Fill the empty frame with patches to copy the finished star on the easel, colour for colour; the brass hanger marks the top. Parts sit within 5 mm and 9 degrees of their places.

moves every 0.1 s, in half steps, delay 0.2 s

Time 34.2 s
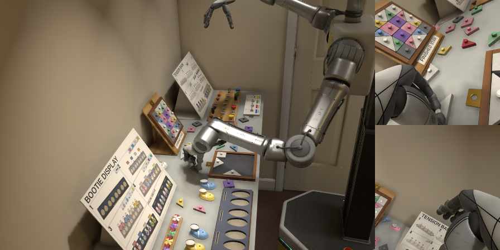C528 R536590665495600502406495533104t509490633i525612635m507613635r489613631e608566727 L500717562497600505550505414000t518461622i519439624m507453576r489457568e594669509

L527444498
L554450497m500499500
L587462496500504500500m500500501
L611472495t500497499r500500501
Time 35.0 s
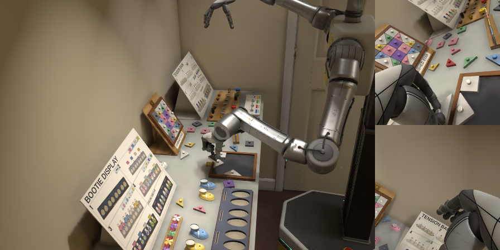C528 R536590665495600502406495533104t509490633i525612635m507613635r489613631e608566727 L526703560496600504548505412000t518461622i519438624m507453574r489456566e616667492

L615514495501506498500m500500501r500500501e594500475
L602520496
L569524497
L538524499501502498500
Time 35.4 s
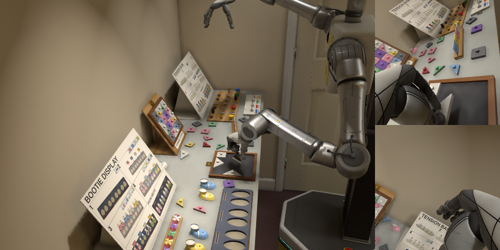C528 R536590665495600502406495533104t509490633i525612635m507613635r489613631e608566727 L551705559496600505545506411000t518461622i519438624m507453575r489456567e637667487

L515516500
L504506502
hold
hold
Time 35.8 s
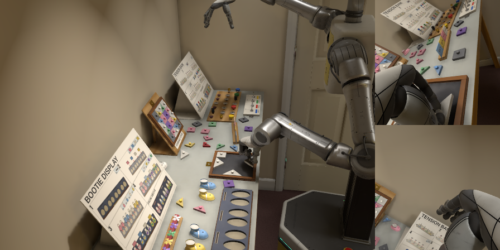C528 R536590665495600502406495533104t509490633i525612635m507613635r489613631e607566727 L558710559497600505544506410000t518461622i519438624m507453575r489456567e642668487

L502504501500502500500
L501512503500504500500
L501516503
L501514503
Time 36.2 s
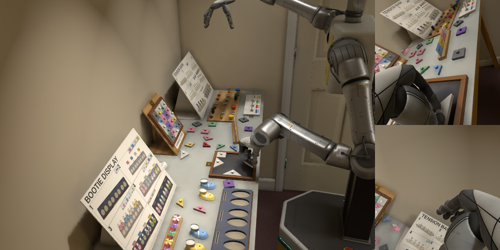C528 R536590665495600502406495533104t509490633i525612635m507613635r489613631e607566727 L558711559498600505543506410000t518461622i519438624m507453575r489456567e641668487

L504510502
L504508500
L504506500
L504504500
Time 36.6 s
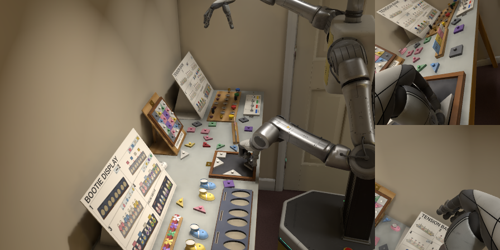C528 R536590665495600502406495533104t509490633i525612635m507613635r489613631e607566727 L558714559498600505542506409000t518461622i519438624m507453575r489456567e642668487

L504502500
hold
hold
Lt500499500i500502500
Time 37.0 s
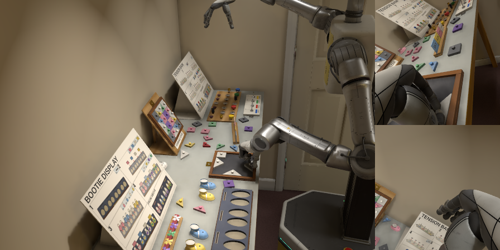C528 R536590665495600502406495533104t509490633i525612635m507613635r489613631e608566727 L558715559498600505542506410000t518462623i519438625m507453575r489456567e643669488

L502498501t500501500i500501500
Li500499500
L502498501
Lt500501500i500498500
L502494501
L501476503t499505500i499494500
L498458504500502500500t499508499i499492499m500500502r500501502
L481454509499508502500i499493499r500501503
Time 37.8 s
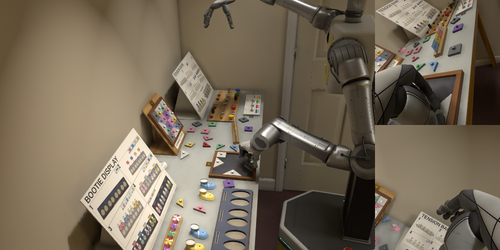C528 R536590665495600502406495533104t509490633i525612635m507613635r489613631e607566727 L558713559498600505542506410004t517464623i519435624m507453575r489456567e642668487

L459458519499516502500m500500504r500501503e428488502
L432468532499526502500t500501500e392490513
L410476542498534504500r500500501e369488526
L400486544498538504500e363486539
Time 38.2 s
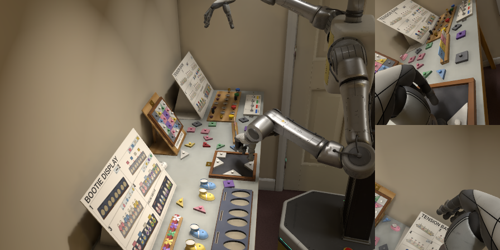C528 R536590665495600502406495533104t509490633i525612635m507613635r489613631e607566727 L550705563497600505531506405014t516471622i518428623m507453579r489457570e628665487

L398490545500540504500e369488552
L398494545500540504500
L400494546499538506500
L400496546501538507500
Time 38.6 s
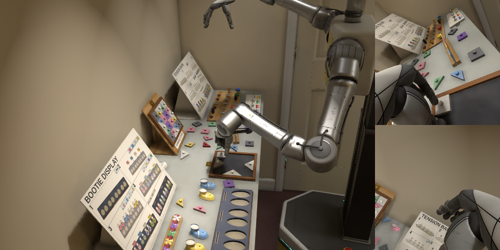C528 R535590665495600502406495533104t509490633i525612635m507613635r489613631e608566727 L527704572496600505502505400014t516471622i518428623m507453580r489457571e599662497

L398498545501538507500
L398502545499538506500
L400510544499538506500
L408518541500534504500
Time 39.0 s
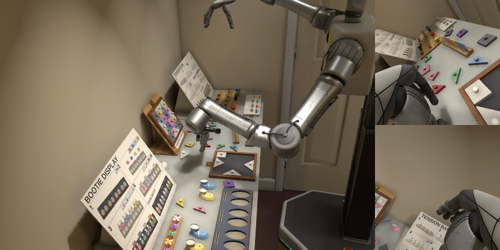C528 R536590665495600502406495533104t509490633i525612635m507613635r489613631e608566727 L504704582495600508473506404014t516471622i518428623m507453580r489457571e575657517

L421526536500530504500
L450532524499520506500
L477534514498510506500
L495522502
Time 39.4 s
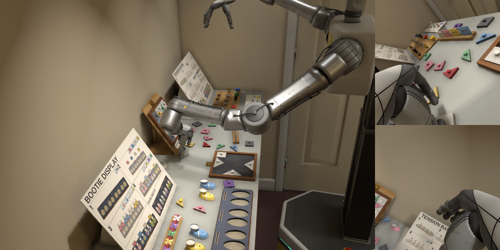C528 R535590666495600502406495533104t509490633i525612635m507613635r489613631e608566727 L487710590495599511452507412014t516471622i518428623m507453580r489457571e558647543

hold
hold
hold
L504498502500500500500
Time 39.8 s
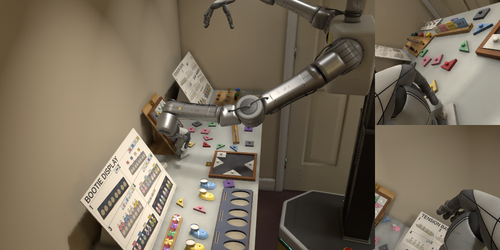C528 R536590665495600502406495533104t509490633i525612635m507613635r489613631e608566727 L486713590493599510451506413014t516471622i518428623m507453580r489457571e557646547

hold
L506502502t500497500i500503500
L506510501t501496500i501505500
L506516501t501496500
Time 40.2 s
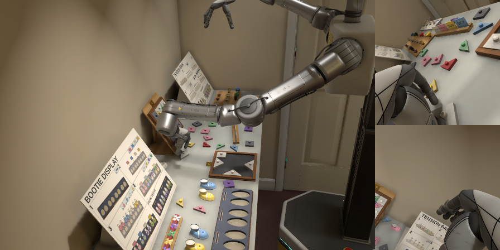C528 R536590665495600502406495533104t509490633i525612635m507613635r489613631e608566727 L486713590494599510451506413013t516470622i518428624m507453580r489457571e557646548

L506514502t501496500i501505500
L506508501t500496500i500505500
Lt500496500i500505500
Lt500497501i500504501
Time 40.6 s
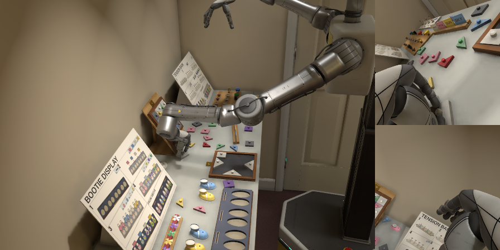C528 R536590665495600502406495533104t509490633i525612635m507613635r489613631e608566727 L486717590494599510451506413005t517465622i519435623m507453580r489457571e556646550

L504500500t501496501i501504501
Lt501496500i501505500
Lt500499499i500502499
Lt500497498i500504497m500500497r500499498
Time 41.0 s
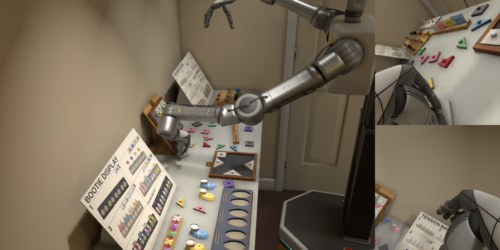C528 R536590665495600502406495533104t509490633i525612635m507613635r489613631e608566727 L486716590494599510451506413000t518462623i519438624m507453580r489457571e556646551

Lr501500497
Lt500496499m500500496r500500497
L506486501t500497500i500503500m500500497r500500497
L506462501m500500497r500500497
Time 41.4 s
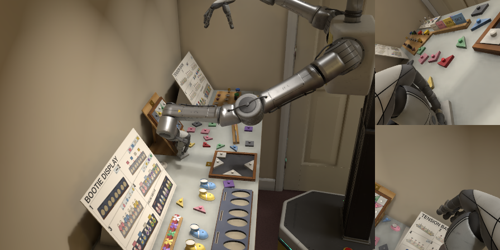C528 R536590665495600502406495533104t509490633i525612635m507613635r489613631e608566727 L486717590494599510451506413000t518462621i519439623m507453576r489457568e556646551

L515446500500508500500r500499498
L530446496500522500500t500498499i500502499
L551454493500540500500
L572466490500558500500m499500501r500500501
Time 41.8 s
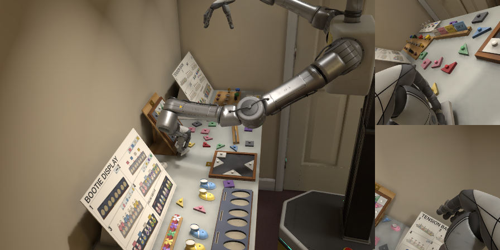C528 R536590665495600502406495533104t509490633i525612635m507613635r489613631e608566727 L489708590494599510445505417000t518462622i519439624m507453574r489456565e558646544

L584478488501570498500e502492481
L586488487499574497500t500498500e495476476
L587494485499576497500r500500501e493464471
L590498484499576497500m500500501e488458471
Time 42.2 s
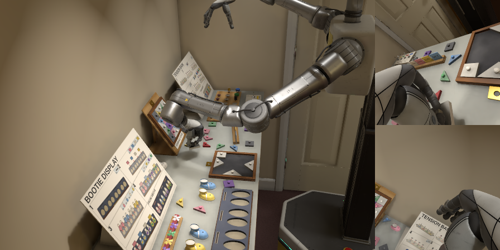C528 R536590665495600502406495533104t509490633i525612635m507613635r489613631e608566727 L505703587498599512413504451000t518462622i519438624m507453574r489456566e559645536

L589498486499576497500e490452474
L589496486500576496500e486450483
L589498486500576496500e487446486
L589504486499574497500e483444493
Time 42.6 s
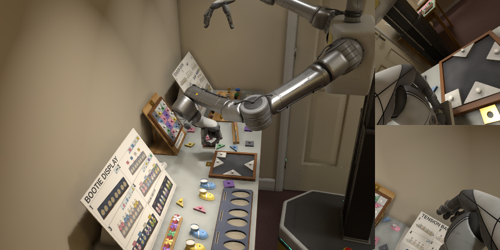C528 R536590665495600502406495533104t509490633i525612635m507613635r489613631e608566727 L523703584505599510400504505000t518462622i519438624m507453575r489456567e558635527

L584510488499570497500e485448500
L577516487499566497500e485462509
L559520490499552497500
L535522493499530497500
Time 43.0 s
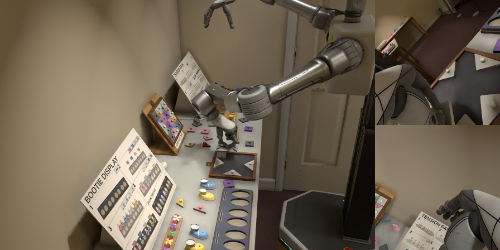C528 R536590665495600502406495533104t509490633i525612635m507613635r489613631e608566727 L541706581509599506416505554000t518462622i519438624m507453575r489456567e556624525

L519518497499514497500
hold
L504500502500500500500
hold
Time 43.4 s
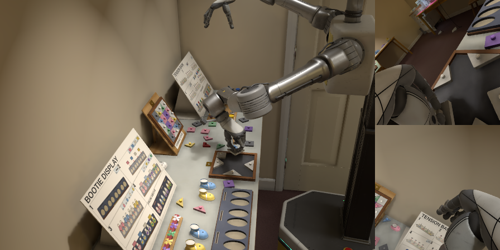C528 R536590665495600502406495533104t509490633i525612635m507613635r489613631e608566727 L546710580512599504425506566000t518462622i519438624m507453575r489456567e556626526

hold
L500506500500504500500
L500514500500508500500
L500516500
L503514499
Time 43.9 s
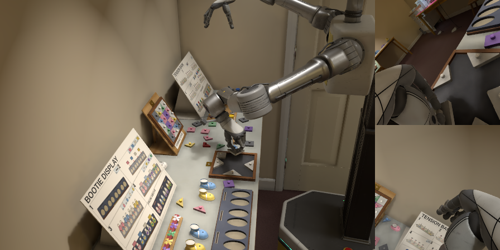C528 R536590665495600502406495533104t509490633i525612635m507613635r489613631e608566727 L546711580512599504426506567000t518462622i519438624m507453575r489456567e556627526

L503510499
L504508502
L503506503
L502506505
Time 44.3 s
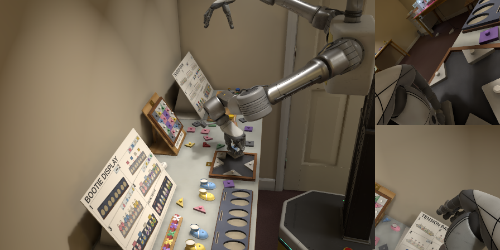C528 R536590665495600502406495533104t509490633i525612635m507613635r489613631e608566727 L545714579512599504427506568000t518462622i519438624m507453575r489456567e556629527

hold
hold
hold
L502498501t500499500i500501500
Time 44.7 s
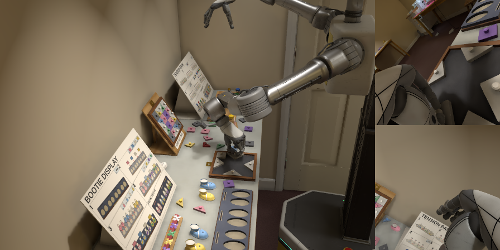C528 R536590665495600502406495533104t509490633i525612635m507613635r489613631e608566727 L545715580512599504427506568000t518462622i519438624m507453575r489456567e556629528

Lt500499500i500500501
Lt500501500i500499500
L504498502
Lt500502500i500499500
L502494501t500502500i500498500
L502476501t499506500i499494500
L500458504499500502500t499508500i499491500m500500502r500501502
L489454519t499506500r500501503e487472516
L477458538497498501500m500500502r500501503e474462545
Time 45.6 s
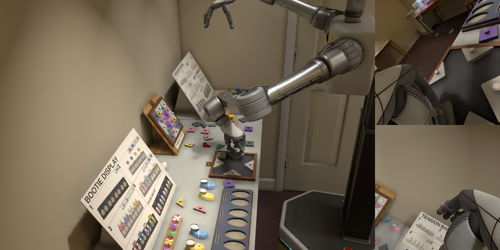C528 R536590665495600502406495533104t509490633i525612635m507613635r489613631e608566727 L545712580512599504427506568007t517467622i518433624m507453575r489456567e555627527

L462466564497498503500m500500503r500500502e468472575
L448476585496496505500r500500502e466478601
L443488591496496505500e470486616
L441494592496496505500e480500622
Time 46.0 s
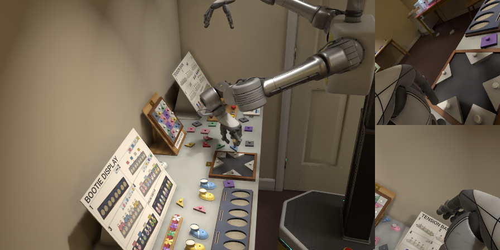C528 R536590665495600502406495533104t509490633i525612635m507613635r489613631e608566727 L539704590510599502426506567014t516471622i518428624m507453579r489457570e549620540

L441502592496496505500e491516627
L442512590495498507500m500500501e503526634
L447522584495498507500e515532637
L455528574497498507500e524536637
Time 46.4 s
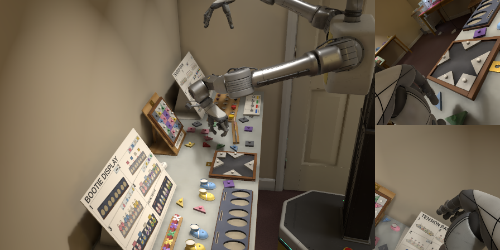C528 R536590666495600502406495533104t509490633i525612635m507613635r489613631e608565727 L525704610508600499424507565014t516471622i518427624m507453580r489457571e547622567

L472536549498498506500
L487536525
L496524505
L501508498
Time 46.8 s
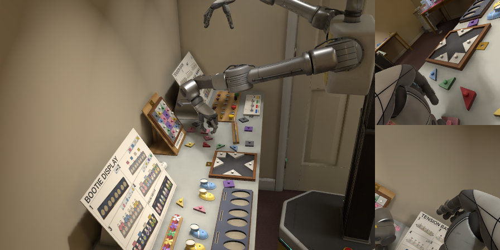C528 R536590666495600502406495533104t509490633i525612635m507613635r489613631e608565727 L517711623506600496423507563014t516471622i518427624m507453580r489457571e553629589

hold
hold
hold
hold
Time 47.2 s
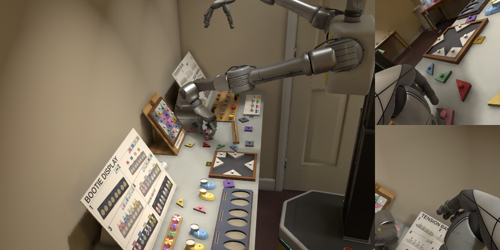C528 R536590666495600502406495533104t509490633i525612635m507613635r489613631e608565727 L516713624505600496423506563014t516471622i518427624m507453580r489457571e553630590

L506498496
L507498494
hold
hold
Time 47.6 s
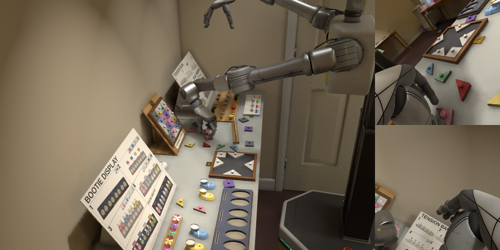C528 R536590666495600502406495533104t509490633i525612635m507613635r489613631e608565727 L516713624505600496423506563014t516471622i518427624m507453580r489457571e553630589

hold
L503506497t500498500i500502500
L503512497t501495500i500506500
L505514498t501495500
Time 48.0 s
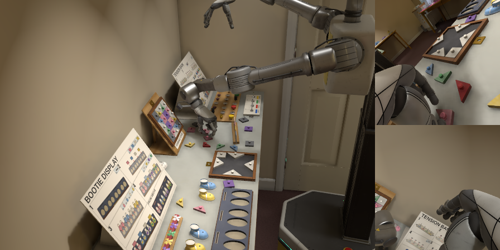C528 R536590666495600502406495533104t509490633i525612635m507613635r489613631e608565727 L516713623505600496423506563014t516471622i518427624m507453580r489457571e553630589

L503510497t501495500i501506500
L504506500t501495500i501506500
L504500500t501495500i501506500
Lt501495500i501506499
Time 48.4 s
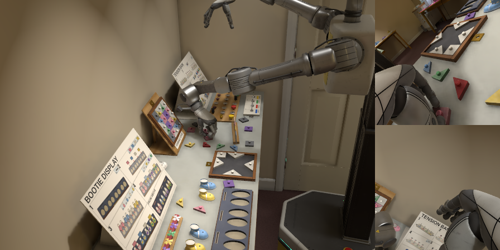C528 R536590666495600502406495533104t509490633i525612635m507613635r489613631e608565727 L516717623505600496423506563005t517465622i519434624m507453580r489457571e554632591

Lt500501500i500506500
Lt500499499i500502499
Lt500495499i500504498m500500498r500500498
Lt501493498m500500496r500500497
